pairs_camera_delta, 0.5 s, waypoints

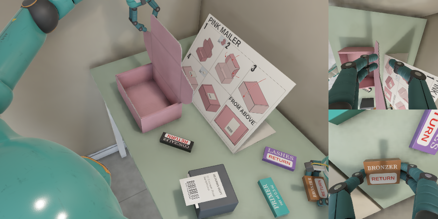R 460 235 762, 1 63 77, 9 -77 63, 70, tips 0 -45 145, 12 42 147, -12 42 147. L -61 -315 930, 21 54 81, 86 -50 10, 24, tips 0 21 146, 12 -20 146, -12 -20 146. Base. Camera 763, -1 -64 -77

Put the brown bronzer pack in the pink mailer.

R: position x=-48 y=-58 z=-48 rotation rx=-0.3 ry=-1.8 rz=-2.5 grip=-15 thumb thumb_x=+0 thumb_y=+14 thumb_z=-1 index index_x=+0 index_y=-12 index_z=-1 middle middle_x=+0 middle_y=-12 middle_z=-1 | L: position x=+0 y=+0 z=+0 grip=+1 thumb thumb_x=+0 thumb_y=+0 thumb_z=+0 index index_x=+0 index_y=+0 index_z=+0 middle middle_x=+0 middle_y=+0 middle_z=+0 | base forward=+0 left=+0 turn_left=+0.0
